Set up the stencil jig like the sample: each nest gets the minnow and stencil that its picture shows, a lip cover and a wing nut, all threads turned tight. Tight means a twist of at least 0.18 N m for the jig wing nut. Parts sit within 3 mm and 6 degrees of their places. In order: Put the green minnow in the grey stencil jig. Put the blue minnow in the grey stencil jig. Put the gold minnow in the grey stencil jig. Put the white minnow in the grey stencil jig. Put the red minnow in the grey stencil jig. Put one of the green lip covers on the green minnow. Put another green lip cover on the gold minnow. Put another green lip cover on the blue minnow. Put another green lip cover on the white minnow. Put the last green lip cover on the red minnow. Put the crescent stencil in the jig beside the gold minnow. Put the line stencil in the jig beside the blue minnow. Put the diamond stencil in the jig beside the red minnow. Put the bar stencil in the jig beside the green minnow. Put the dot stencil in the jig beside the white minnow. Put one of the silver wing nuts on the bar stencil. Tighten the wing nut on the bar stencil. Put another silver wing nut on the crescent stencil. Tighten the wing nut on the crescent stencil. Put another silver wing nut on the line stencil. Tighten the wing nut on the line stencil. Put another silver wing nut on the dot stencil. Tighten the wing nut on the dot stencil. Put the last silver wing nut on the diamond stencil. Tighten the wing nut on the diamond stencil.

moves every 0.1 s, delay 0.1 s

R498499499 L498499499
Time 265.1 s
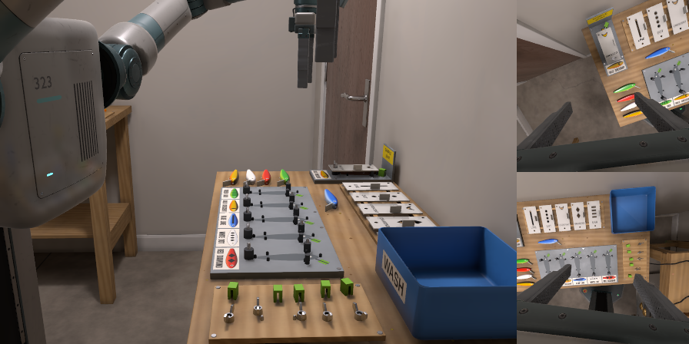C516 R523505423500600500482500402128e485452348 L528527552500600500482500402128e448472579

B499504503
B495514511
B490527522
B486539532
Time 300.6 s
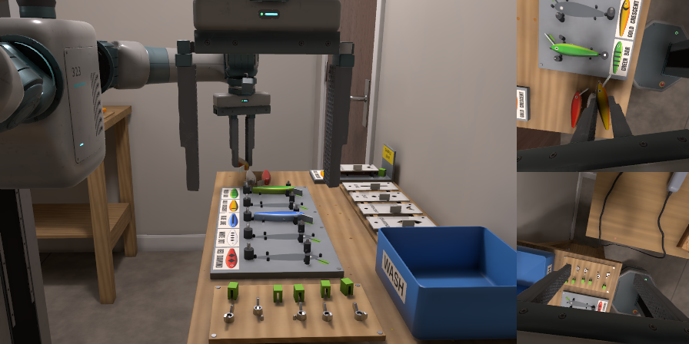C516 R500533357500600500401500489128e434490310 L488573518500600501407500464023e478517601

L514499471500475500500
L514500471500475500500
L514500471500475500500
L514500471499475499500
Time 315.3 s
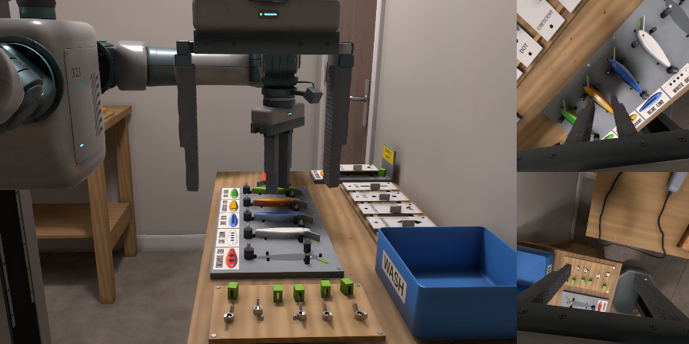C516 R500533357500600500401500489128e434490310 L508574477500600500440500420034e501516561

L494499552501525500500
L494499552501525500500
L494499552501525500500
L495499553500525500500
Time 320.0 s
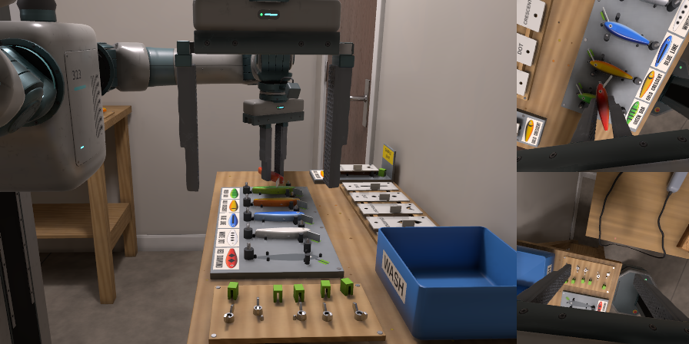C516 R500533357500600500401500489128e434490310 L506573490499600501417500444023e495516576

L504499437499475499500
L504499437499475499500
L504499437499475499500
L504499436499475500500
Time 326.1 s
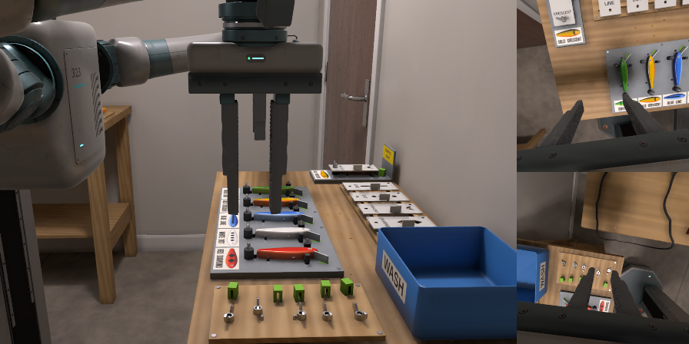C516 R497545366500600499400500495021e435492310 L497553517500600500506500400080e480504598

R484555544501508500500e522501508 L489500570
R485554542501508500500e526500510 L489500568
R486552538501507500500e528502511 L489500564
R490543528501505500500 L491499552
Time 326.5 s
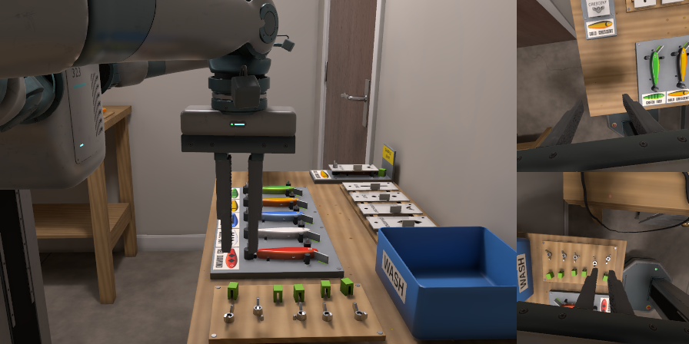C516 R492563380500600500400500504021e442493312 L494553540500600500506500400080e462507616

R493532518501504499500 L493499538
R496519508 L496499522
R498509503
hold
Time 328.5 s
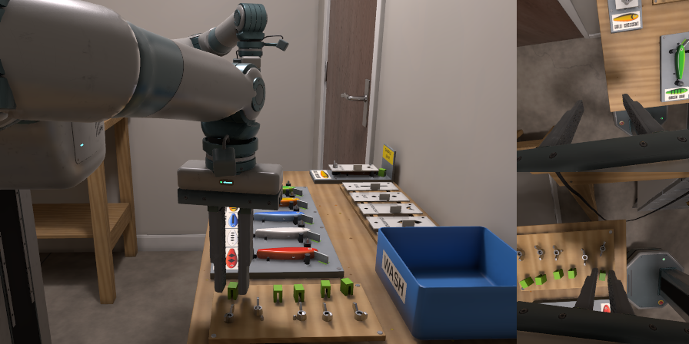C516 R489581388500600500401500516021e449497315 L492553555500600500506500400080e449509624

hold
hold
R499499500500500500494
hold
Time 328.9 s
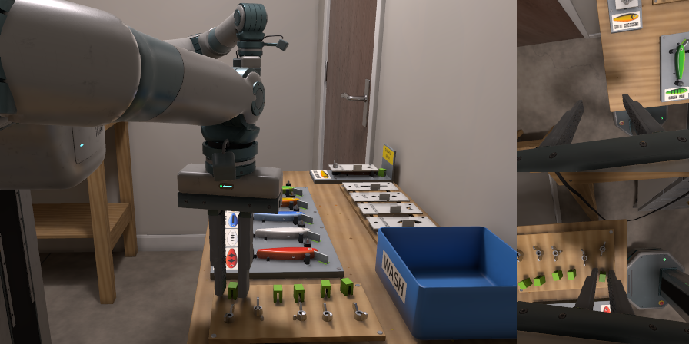C516 R489582388500600500401500517021e449497315 L492553555500600500506500400080e449509624

R499499500500500500495
hold
R499499500500500500496
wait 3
R499492500
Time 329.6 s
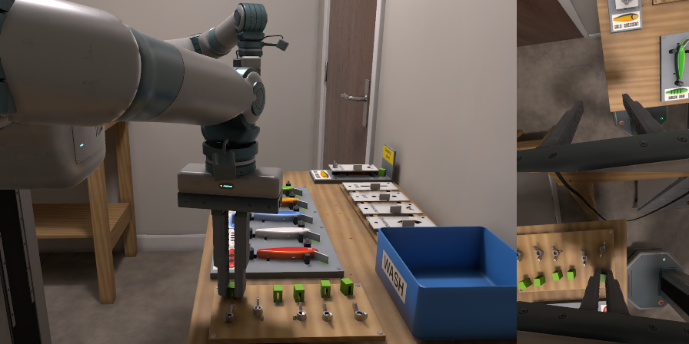C516 R489582388500600500401500517011e449497315 L492553555500600500506500400080e449509624

R500484502500499500500
R502474511500496500500
R507469523499491500500e523475517
R512475540499487500500e541469530
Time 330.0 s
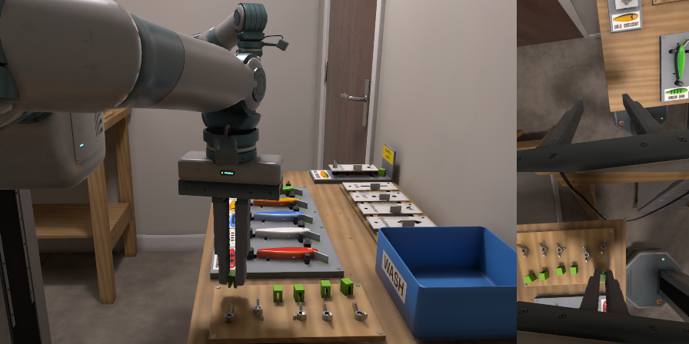C516 R490576389500600501401500514011e449496315 L492553555500600500506500400080e449509624

R516485554500484500500e554470542
R518494563500483500500e561474550
R519498565501482500500e560480555
R519499566501482500500e557485557
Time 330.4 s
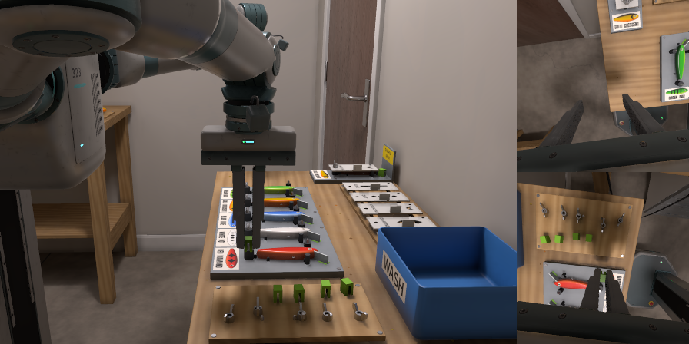C516 R495572407500600499400500496011e465486327 L492553555500600500506500400080e449509624

R519499566501482500500e553489559
R519499566501483499500e548492559
R520499567501483499500e544494561
R520499566501482499500e540497562
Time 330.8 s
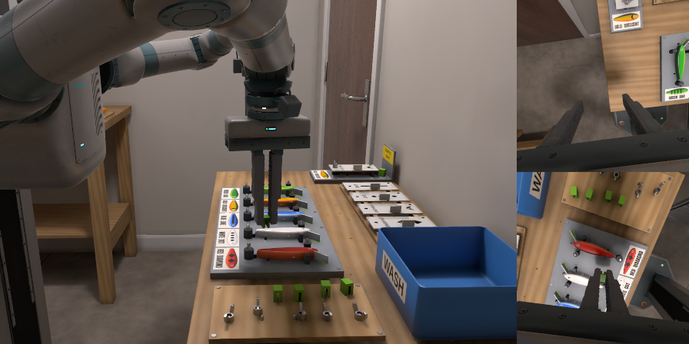C516 R502571428500600499403499476011e483481347 L492553555500600500506500400080e449509624

R520500566501482500500e536499562
R519500566501482500500
R519500565501483500500
R519499565501483499500
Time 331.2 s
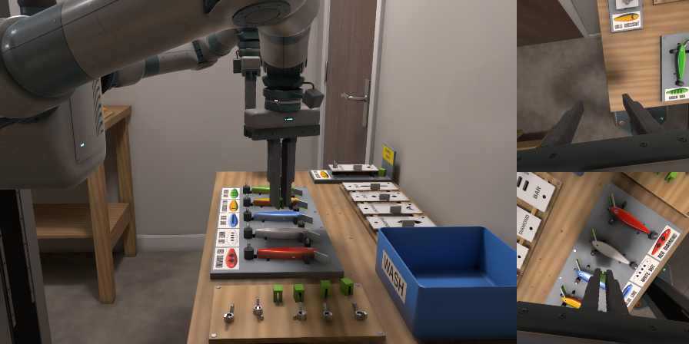C516 R509572451499600499410499457011e495480368 L492553555500600500506500400080e449509624

R520499565501482499500
R520499565501482499500e518507562
R519499565501482499500
R518500562501483499500
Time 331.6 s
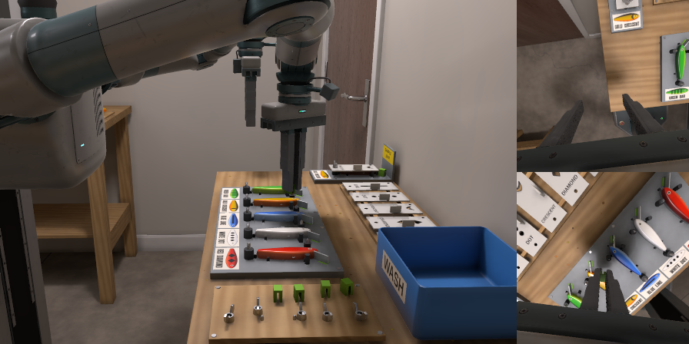C516 R516572472499600499420499439011e503482389 L492553555500600500506500400080e449509624

R517502557501484499500
R513508542501488499500
R508512526500492499500
R503510512
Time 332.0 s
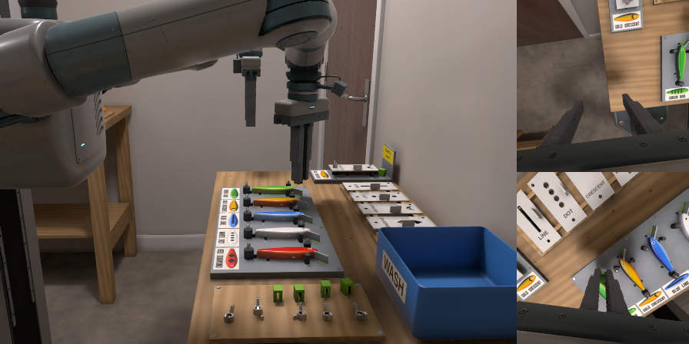C516 R521573490500600500432499427011e506486407 L492553555500600500506500400080e449508624

hold
R500501500501499500500
hold
R499499499
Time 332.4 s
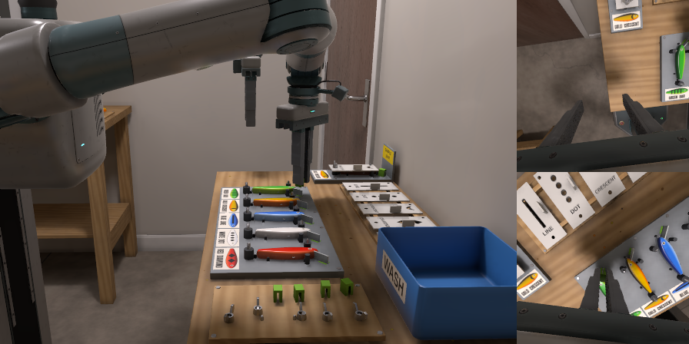C516 R522575492500600500434500425011e507488411 L492553555500600500506500400080e449508624

hold
R498500499
R498503499
R499506500
R499508500
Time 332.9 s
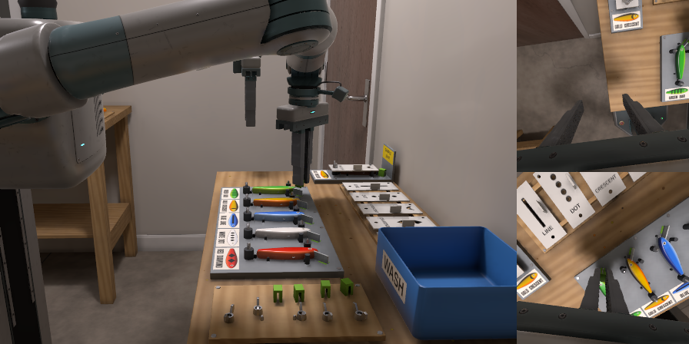C516 R521576492500600500434500425011e507488411 L492553555500600500506500400080e449508624

R499508499
R499509499
R499508499
R499507499
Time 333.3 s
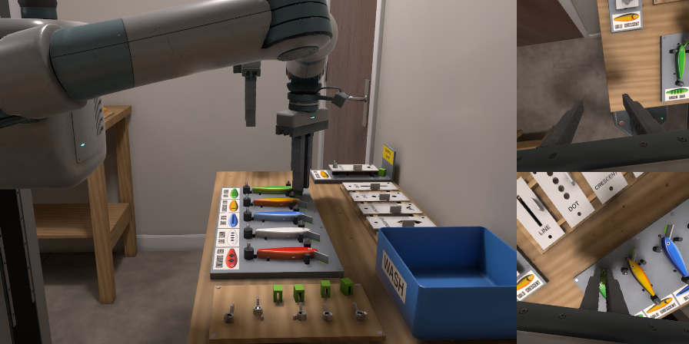C516 R521579493500600500434500425011e507490411 L492553555500600500506500400080e449508624

R499504499
hold
hold
hold
hold
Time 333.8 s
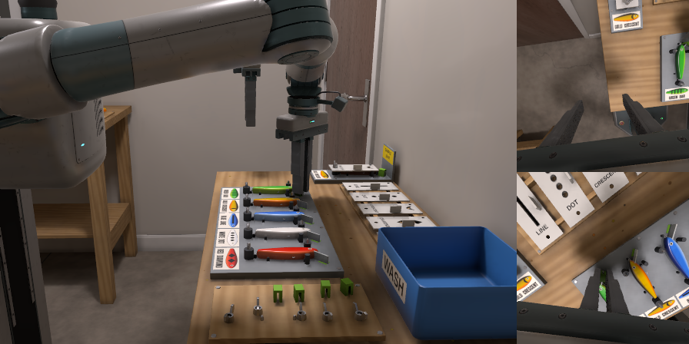C516 R521581493500600500434500425011e508491411 L492553555500600500506500400080e449508624

hold
hold
R499499498
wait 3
R499499499500500500510
R499499499500500500508
hold
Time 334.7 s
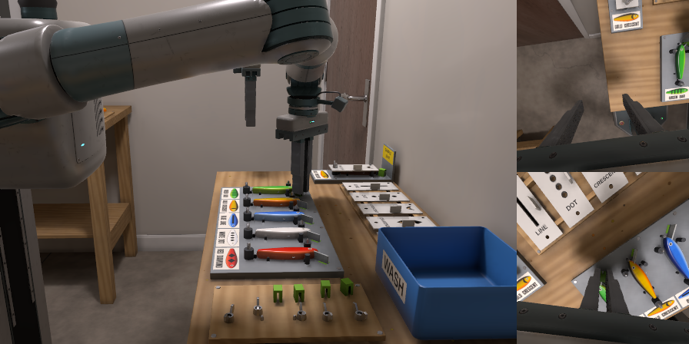C516 R521581492500600500434500425021e508491411 L492553555500600500506500400080e449508624

hold
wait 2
R499491499
R499483497
R500476484500504500500
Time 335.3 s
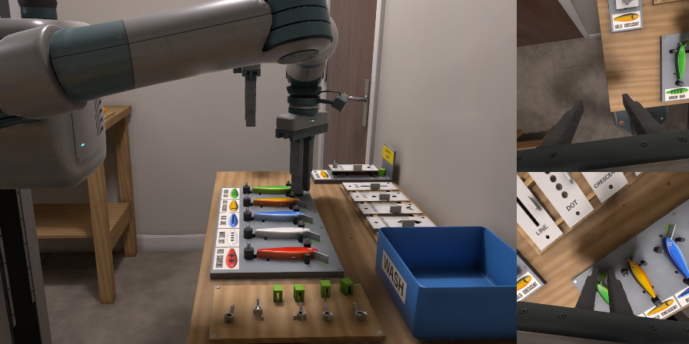C516 R521580492500600500434500425019e508491411 L492553555500600500506500400080e449508624

R499476468500509500500e494481471
R499482450500513500500
R499489438500516500500
R499496431500517500500
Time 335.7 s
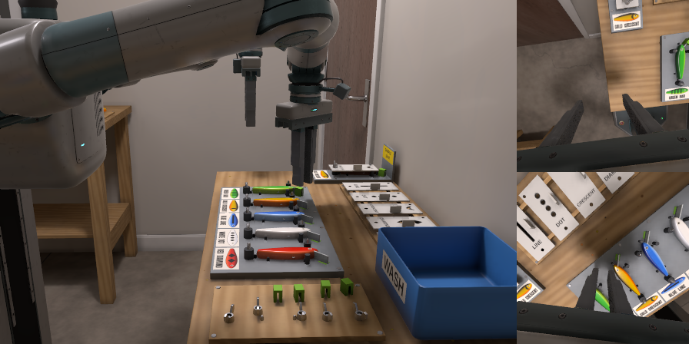C516 R522573482500600500427500432019e506485402 L492553555500600500506500400080e449509624

R499498429500517500500
R499499429500517500500e483498439
R498499429499517500500e479497438
R498499428499517500500e476499439
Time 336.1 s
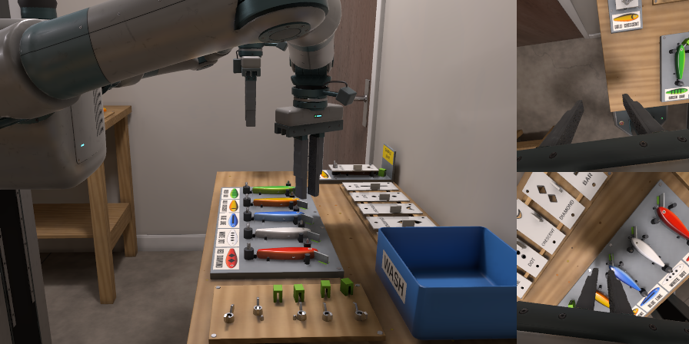C516 R522572458500600501415501448019e502484381 L492553555500600500506500400080e449509624

R498499428499517501500e474501441
R499500428500517501500e471503442
R499500428500517500500
R499500428500517500500
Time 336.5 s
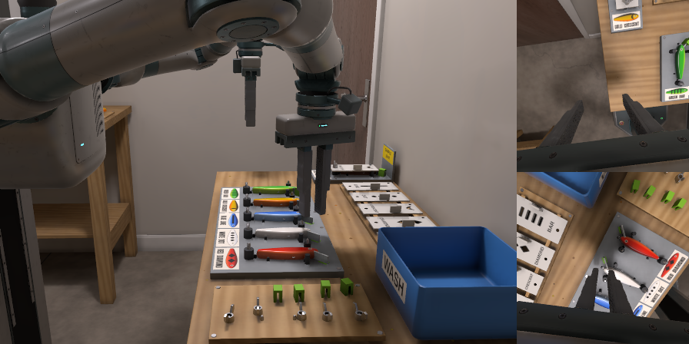C516 R522572435500600501406500465019e493483360 L492553555500600500506500400080e449508624

R499499429499518500500
R499499429499518500500e463507453
R499499429499517500500
R499500431500516500500
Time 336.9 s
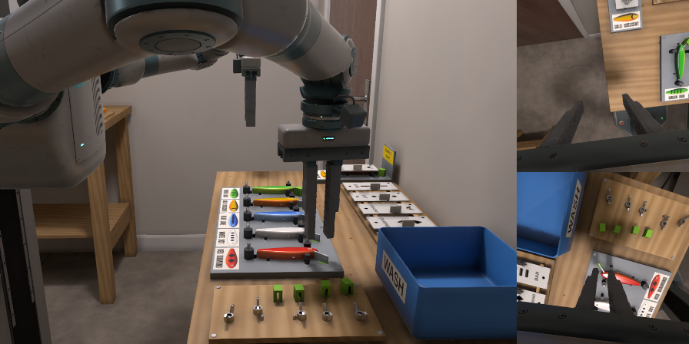C516 R522572411500600500401500485019e481486342 L492553555500600500506500400080e449508624

R498503436500515500500
R498508452499512500500
R498512469499509500500
R499510485
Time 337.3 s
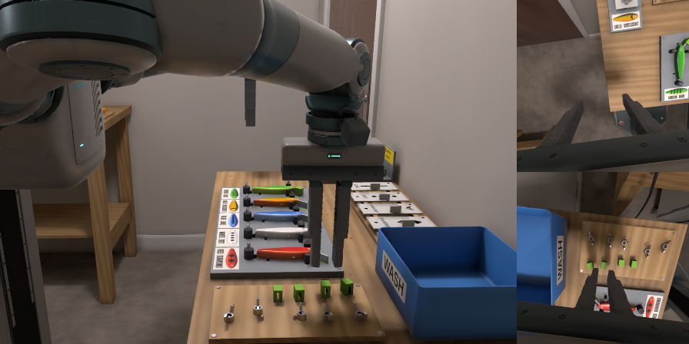C516 R522574392500600501400500501019e468490329 L492553555500600500506500400080e449509624

hold
hold
hold
hold
hold
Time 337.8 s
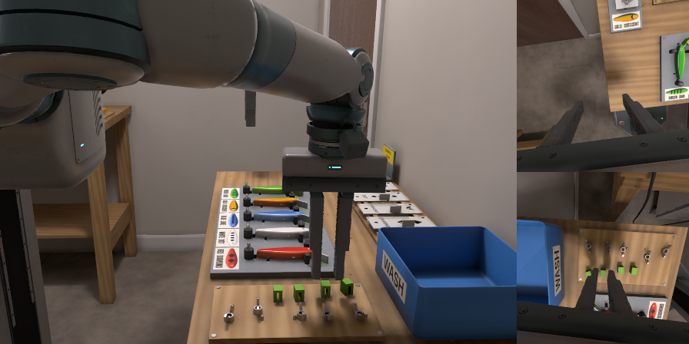C516 R522576389500600500400500504019e467492327 L492553555500600500506500400080e449509624

hold
R500499501
hold
R499499501
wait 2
R499503500500497500500
R498507500500494500500e503501502
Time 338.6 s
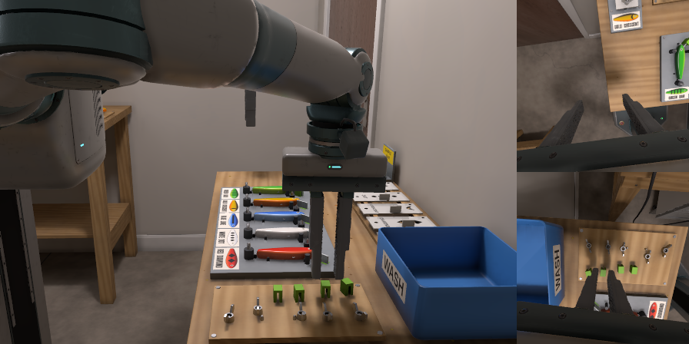C516 R522576390500600500400500504019e467492327 L492553555500600500506500400080e449509624

R498511499500494500500e504502503
R498512499
R499510499500498500500
R499508500
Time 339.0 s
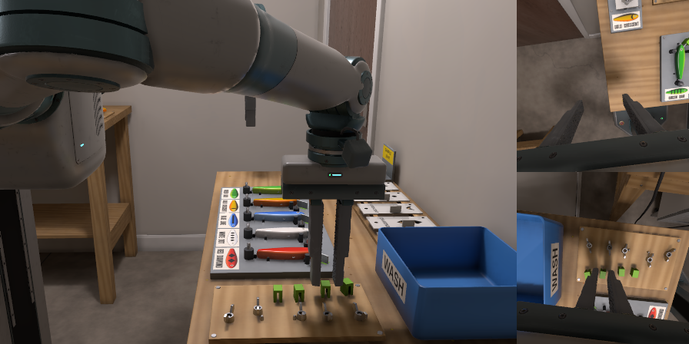C516 R522579390500600500400500499019e467492327 L492553555500600500506500400080e449509624

hold
R499502500
hold
R499500500500500500494
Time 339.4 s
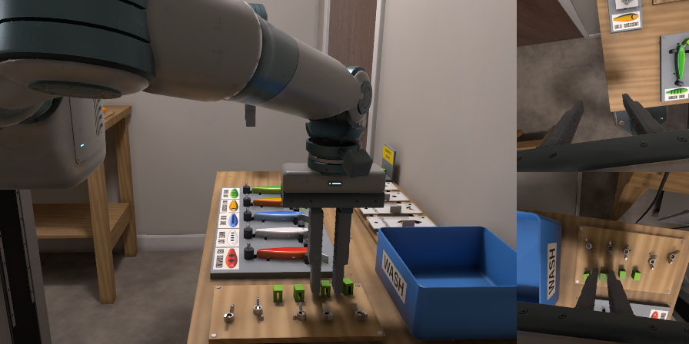C516 R522581390500600500400500498019e468493327 L492553555500600500506500400080e449509624

hold
R499499500500500500495
R499499500
hold
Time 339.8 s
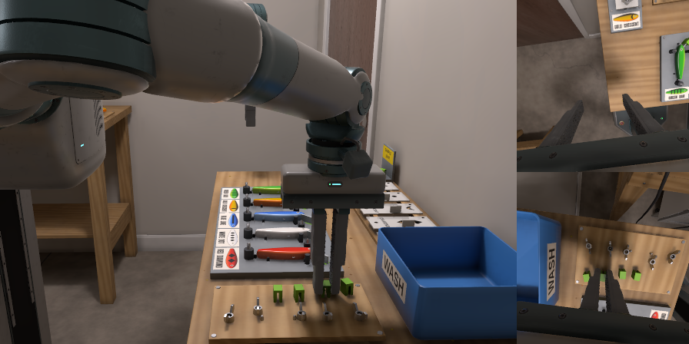C516 R522582390500600500400500498011e468493327 L492553555500600500506500400080e449509624

hold
R499491500500500500496
R499482503500499500500
R499472515500495500500
R499469531500489500500
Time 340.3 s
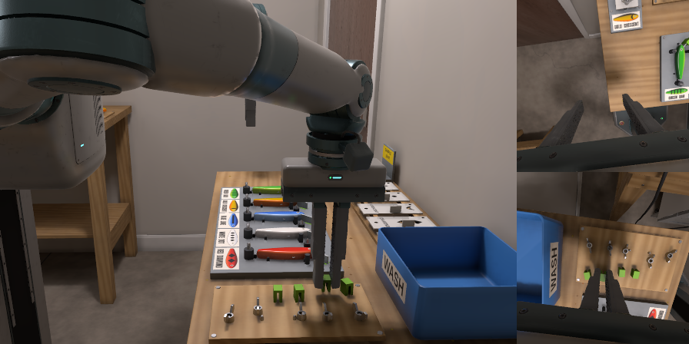C516 R522578390500600500400500497011e467492327 L492553555500600500506500400080e449509624

R500476549500484500500e528482530
R500486563500481500500e537483540
R500495571500480500500e542486547
R500498574500480500500e543490551
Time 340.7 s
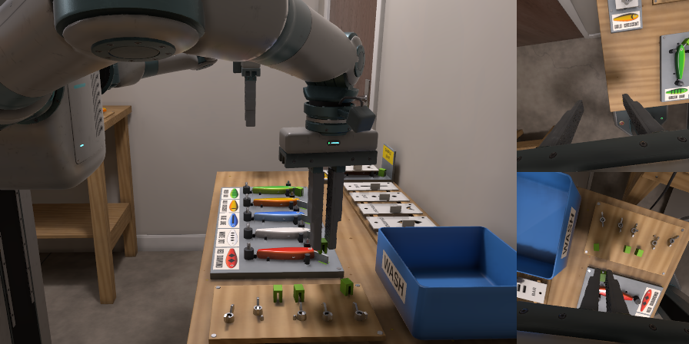C516 R522571406500600500402500480011e474487335 L492553555500600500506500400080e449509624

R499499575501480500500e542493555
R499500575501480500500e540496557
R499500575501480500500e537497559
R499500574501480500500e534499562
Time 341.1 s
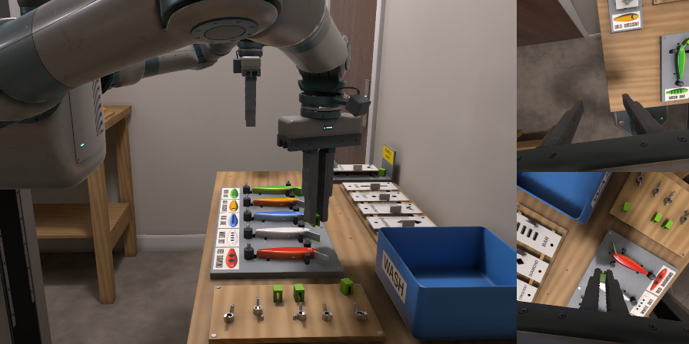C516 R522571431500600499409499458011e488483353 L492553555500600500506500400080e449508624

R500499574501479500500e531501563
R500499574501479500500e528503565
R500500572501480499500e524504564
R499503566501482499500e520506561
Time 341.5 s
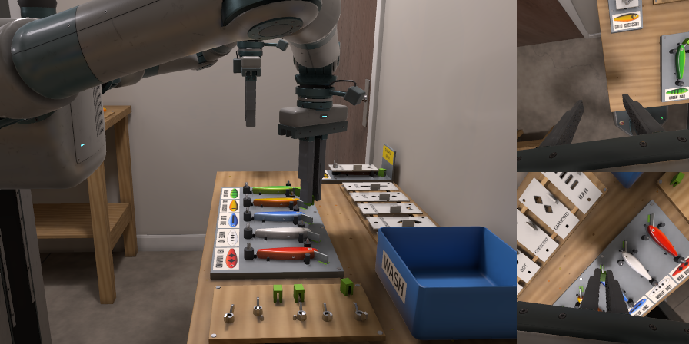C516 R523571456499600499422499437011e499483374 L492553555500600500506500400080e449508624

R499507550501486499500
R499511532501490500500
R499510515
hold
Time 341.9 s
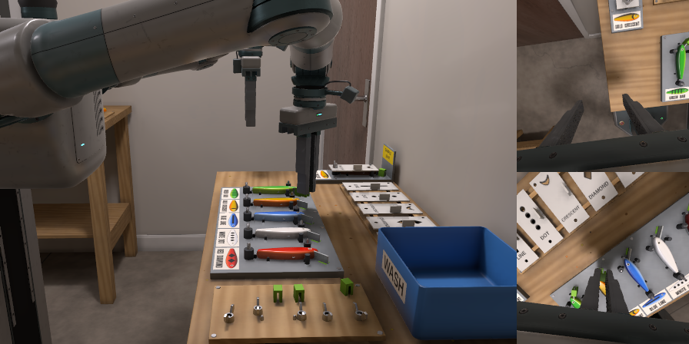C516 R522574472500600500433499426011e504485391 L492553555500600500506500400080e449508624

R499501501
hold
hold
hold
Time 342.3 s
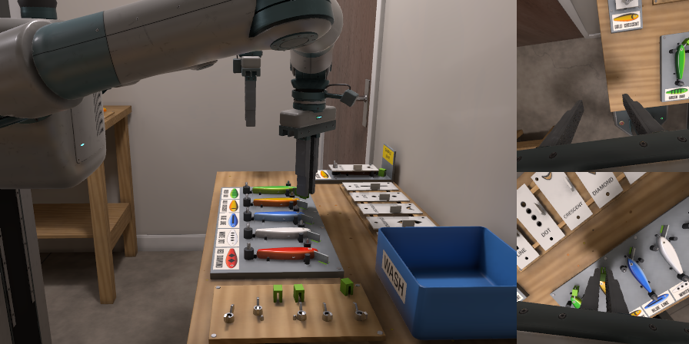C516 R522575473500600500434500425011e505486392 L492553555500600500506500400080e449508624

hold
R499500498
hold
R499499498
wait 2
R499502499
R499505498
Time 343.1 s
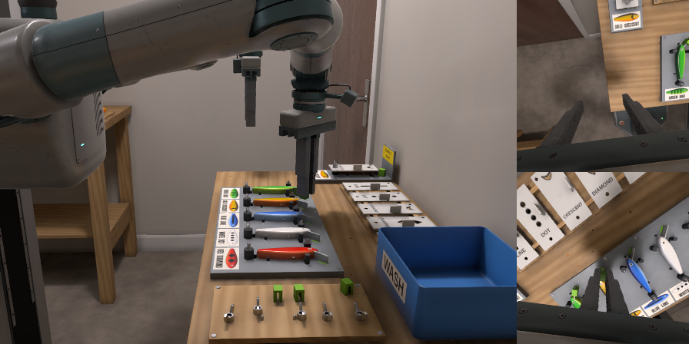C516 R522575473500600500434500425011e505486392 L492553555500600500506500400080e449508624

R499508498
R499508499
R499509499
R498509499
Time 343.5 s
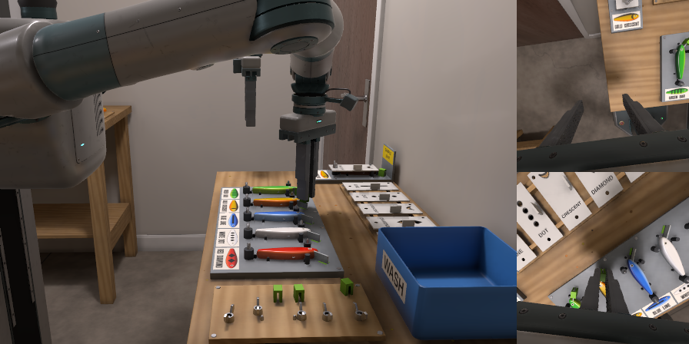C516 R522577472500600500434500425011e505487392 L492553555500600500506500400080e449508624

R499508499
R499505499
R499503499
hold
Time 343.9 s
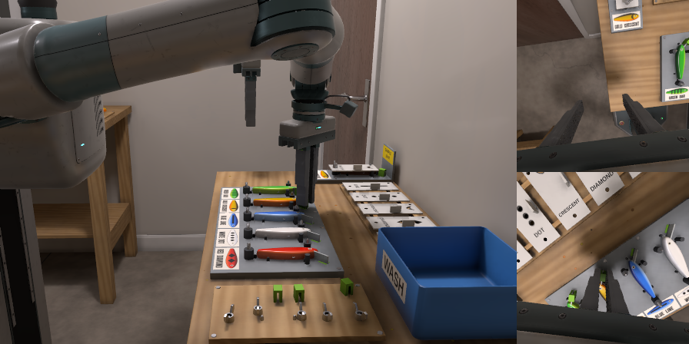C516 R522580472499600500433500425011e506489392 L492553555500600500506500400080e449508624

hold
hold
R499499499500500500510
R499499499500500500508
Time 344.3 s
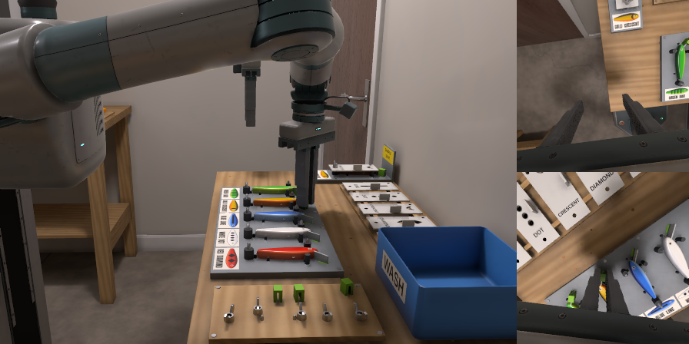C516 R522581472500600500434500425012e506489392 L492553555500600500506500400080e449508624

hold
hold
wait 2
R499491499
R499483497
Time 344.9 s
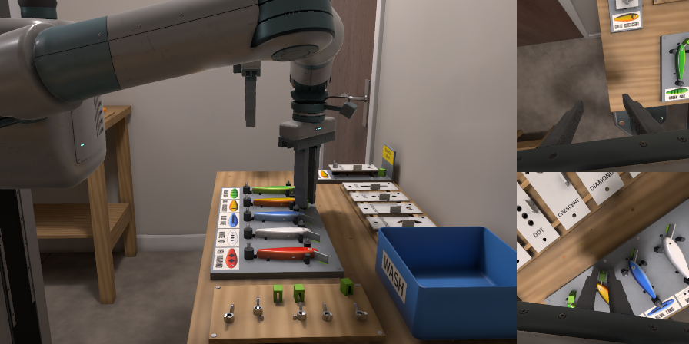C516 R522581472500600500433500425019e506489392 L492553555500600500506500400080e449508624

R501477483500503499500
R502476466500507499500
R503482448500510500500e485489455
R504490436500512500500e482494447
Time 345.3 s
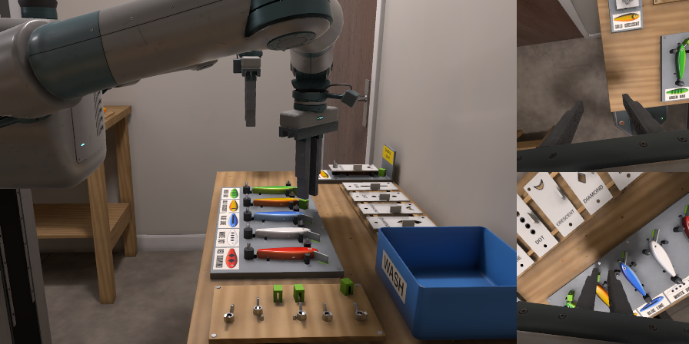C516 R523574466501600500430500428019e504486387 L492553555500600500506500400080e449508624

R505496430500513500500e479498443
R505499428500513500500e476502441
R505499427500513500500e473504442
R504499427500513501500e471506444
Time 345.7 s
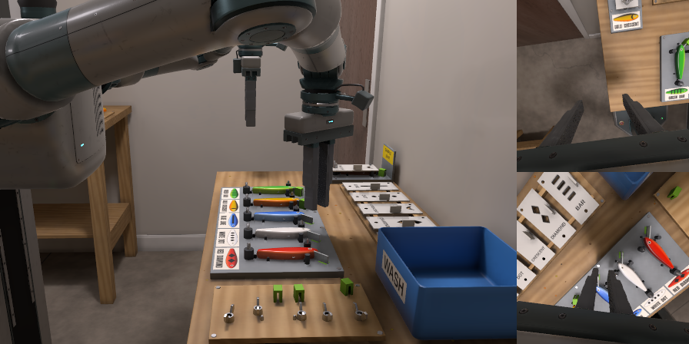C516 R525572444501600500421501439019e497484368 L492553555500600500506500400080e449508624

R505499427500513501500e470508447
R505499426499513500500e469508451
R505499426499513500500e467508453
R505499427499513500500e466509456
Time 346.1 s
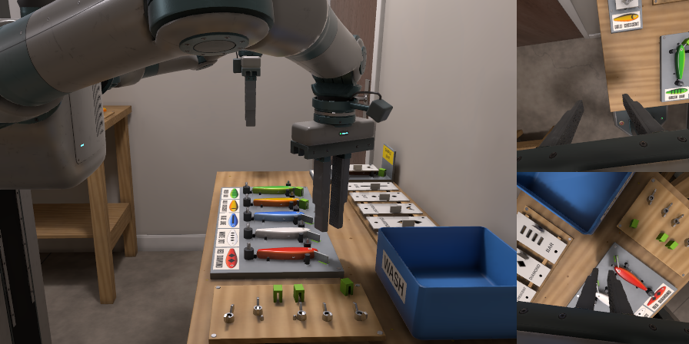C516 R527572420500600500412500452019e487486349 L492553555500600500506500400080e449509624

R505501430500513500500e467511460
R504503435500512500500e470511466
R503508451499510500500
R501512468499507500500
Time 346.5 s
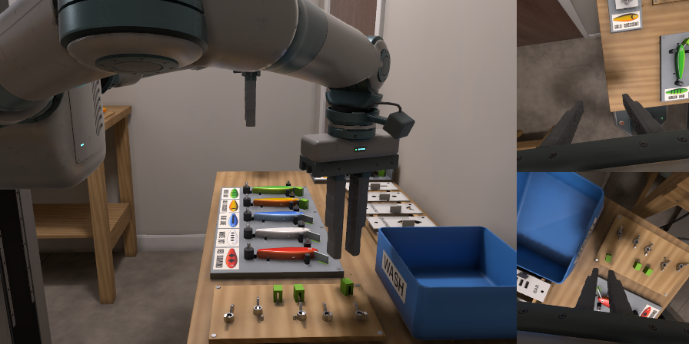C516 R529573397500600501406500465019e475489335 L492553555500600500506500400080e449508624

R500510484
hold
hold
hold
